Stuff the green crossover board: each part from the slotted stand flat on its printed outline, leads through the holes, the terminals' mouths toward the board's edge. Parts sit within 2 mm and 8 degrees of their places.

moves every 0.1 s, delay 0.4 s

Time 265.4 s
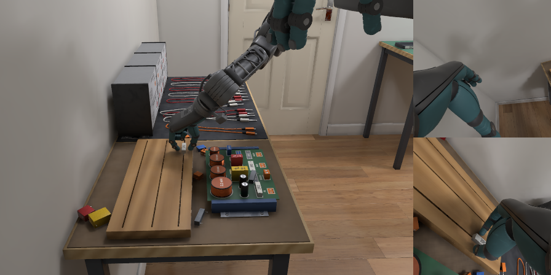C527 R479619468498597526400499497012t515528624i515566625m506544574r490540566e551553534 L529513335499600500590501544096t515512623i521394624m504394625r487393622e618509302

Rt500501500i500498500
Rt501506498i501493498m500500499r500500499
Rt501511496i502489496m500500497r500500497
Rt501514495i502486495
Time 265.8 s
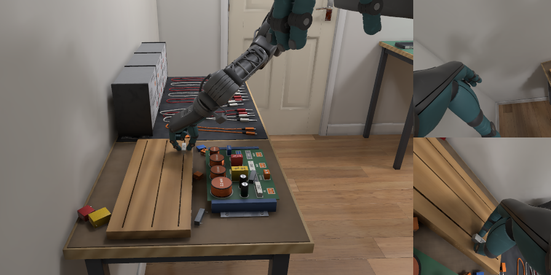C527 R479618468498597526400499497004t515533624i515561626m506544574r490540566e551553534 L529513335499600500590501544096t515512623i521394624m504394625r487393622e618509302

Rm500500497r500500497
R500495500m500500497r500500497
R500490500m500500497
R500489500m500500497r500500497
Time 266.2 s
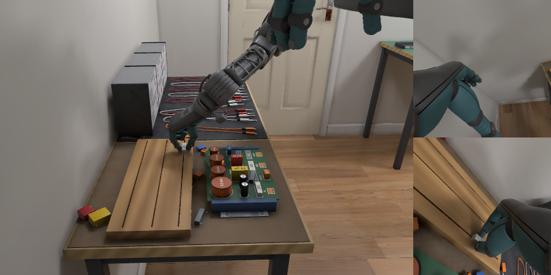C527 R479618468498597526400499497000t515536624i516558625m506544573r490540564e551553534 L529513335499600500590501544096t515512623i521394624m504394625r487393622e618509302

R500491500
R500494500m500500497r500501497
R500497500
hold
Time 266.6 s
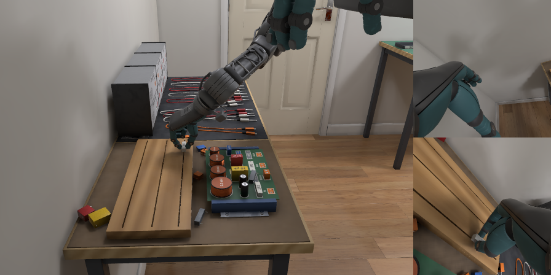C527 R479616468498597526400499497000t515536624i516558625m506544569r490540561e551553534 L529513335499600500590501544096t515512623i521394624m504394625r488393622e618509302

Rt502512496m500500497r500501498
hold
R502495499
R506486497
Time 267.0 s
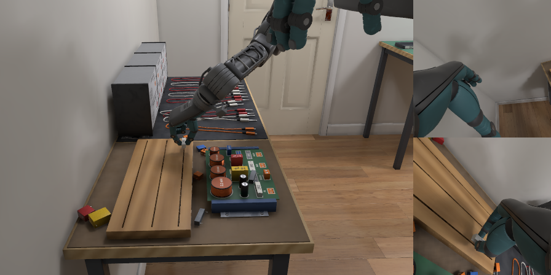C527 R479614468498597526400499497000t515536624i516558625m506544566r490541557e551552535 L529513335499600500590501544096t515512623i521394624m504394625r487393622e618509302

R516482491500500501500
R529485484
R542492478501500501500e515507493
R549496475501501501500e518509490
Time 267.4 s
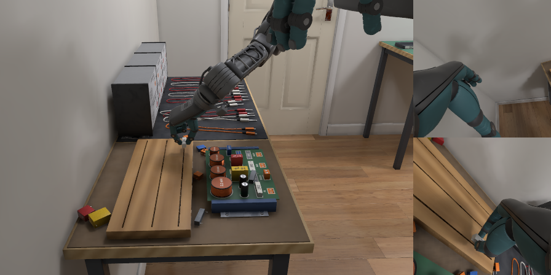C527 R480612467498597526400499497000t515536624i516558625m506544564r490542556e551552535 L529513335499600500590501544096t515512623i521394624m504394625r487393622e618509302

R550497474e520510487
R550498474500501501500e522511485
R550498474501500501500e522510484
R550498475501500502500e522510482
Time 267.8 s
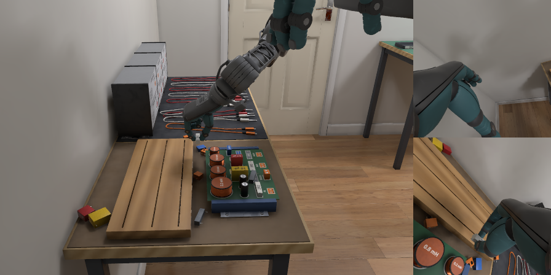C527 R495607460496596526400497497000t515536624i516558625m506544564r490542556e557555533 L529513335499600500590501544096t515512623i521394624m504394625r487393622e618509302

R546500476e521508483
R539506480500501501500e518507484
R527511486
R514515493
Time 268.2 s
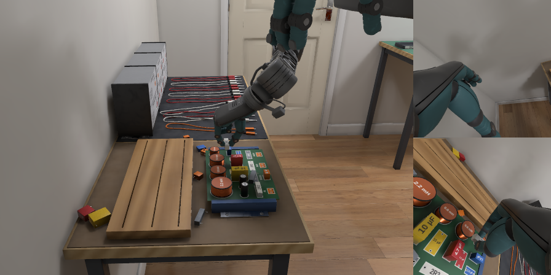C527 R515606450495596527400495498000t515536624i516558625m506544564r490542556e566559526 L529513335499600499590501544096t515512623i521394624m504394625r487393622e618509302

R504513498
R500509501
hold
hold
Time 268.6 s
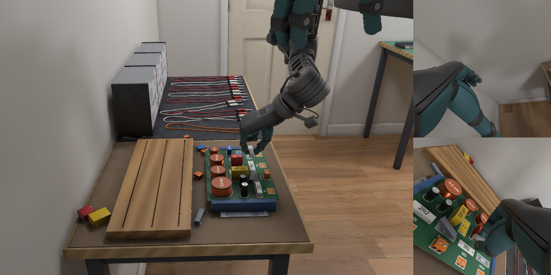C527 R527610444494596527400494499000t515536624i516558625m506544564r490542556e572561521 L529513335499600499590501544096t515512623i521394624m504394625r487393622e618509302

R500500500
hold
hold
R500505500500499499500
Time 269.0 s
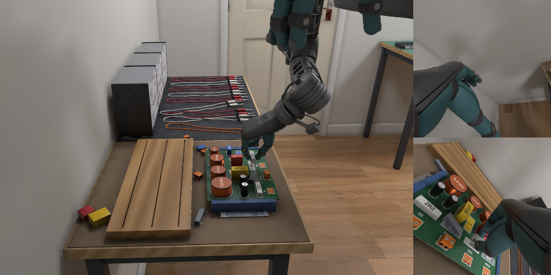C527 R527612444494596527400494499000t515536624i516558625m506544564r490542556e572561521 L529513335499600500590501544096t515512623i521394624m504394625r487393622e618509302

R499509500
R499509500
hold
R500502500
R500502500500499500500
hold
R500502500
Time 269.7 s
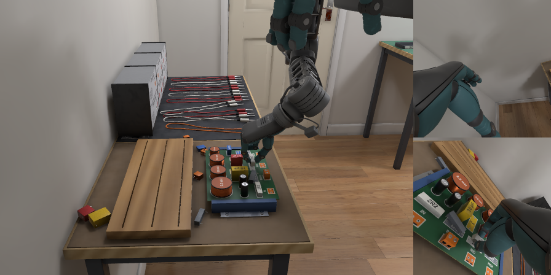C527 R527615444495596527400495498000t515536624i516558625m506544564r490542556e572561521 L529513335499600500590501544096t515512623i521394624m504394625r487393622e618509302

R500502500
R500502500
hold
hold
